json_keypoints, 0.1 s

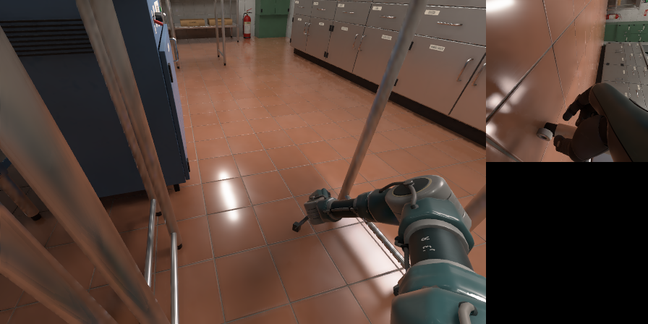R 522 -604 68, -14 -72 -68, 98 -20 1, 14, tips 15 27 124, 16 67 125, 6 44 74, -10 40 66, -22 39 60. Base. Head -26 37. Camera 130 -41 759, 72 -34 -61, -43 -90 0
{"arm": {"points": [539.2, -517.3, 149.6, 505.6, -600.7, 68.3, 538.8, -607.4, 68.5], "thumb": [15.2, 26.8, 124.3], "index": [15.5, 67.3, 125.3], "middle": [6.4, 44.0, 74.1], "ring": [-9.8, 40.0, 66.1], "little": [-21.7, 39.0, 59.7]}, "base": [0.0, 0.0, 0.000], "head": [-0.450, 0.649]}

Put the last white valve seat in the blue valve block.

{"arm": {"points": [534.9, -535.8, 133.5, 501.8, -619.0, 51.9, 534.9, -625.7, 52.2], "thumb": [15.3, 26.0, 124.4], "index": [15.3, 66.7, 125.4], "middle": [5.6, 43.9, 74.2], "ring": [-9.8, 40.0, 65.4], "little": [-21.3, 39.1, 59.0]}, "head": [-0.447, 0.650]}
